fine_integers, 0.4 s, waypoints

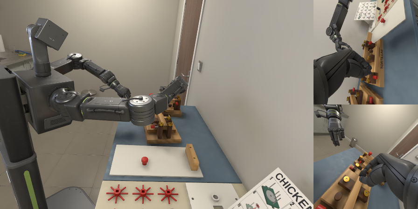R 541 -305 1070, -6 27 -96, 57 80 19, 5, tips 13 27 104, 14 51 106, 6 38 53, -9 35 47, -18 35 43. L 471 -90 1010, 42 -23 -88, 5 97 -23, 0, tips 13 -34 105, 20 -42 106, 5 -42 105, -8 -34 56, -18 -32 50. Base. Camera -196 -895 1469, 70 58 -41, 67 -74 10
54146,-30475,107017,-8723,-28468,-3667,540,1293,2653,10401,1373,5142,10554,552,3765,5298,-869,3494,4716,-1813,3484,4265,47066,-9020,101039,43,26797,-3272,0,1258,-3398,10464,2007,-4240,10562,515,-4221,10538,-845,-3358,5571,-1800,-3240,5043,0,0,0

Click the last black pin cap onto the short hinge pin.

56583,-40537,100308,-9146,-28453,-4529,0,1492,3753,10101,1489,4002,10187,550,3715,5362,-869,3591,4717,-1777,3485,4253,44658,-23123,98969,2385,25125,-4268,0,1273,-3806,10304,1911,-3829,10384,534,-3929,10403,-845,-3358,5231,-1701,-3279,4744,-5,-2,0
